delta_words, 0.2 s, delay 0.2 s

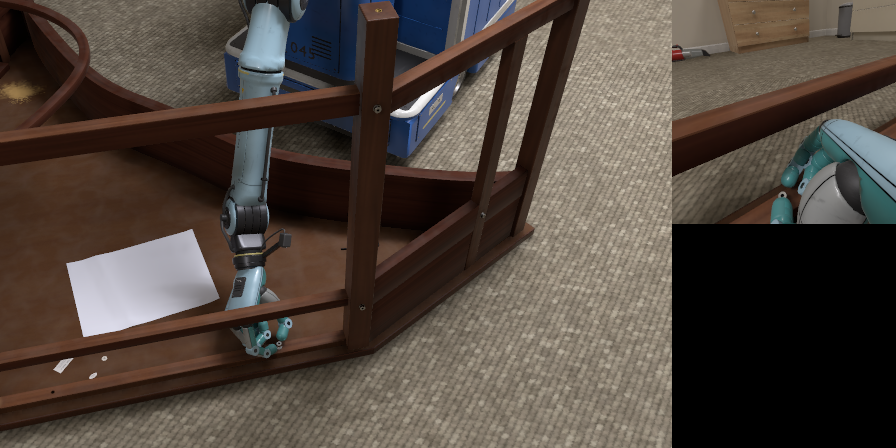R -83 1241 855, 53 78 -33, -53 0 -85, 5, tips 20 40 128, 22 73 130, 7 52 88, -12 48 79, -26 46 70. Camera 1287, 2 72 69, 100 -2 0

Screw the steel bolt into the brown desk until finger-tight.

R left 1 tipaway 0 close 5t500504500i500496500m500500500r500500500l500500500
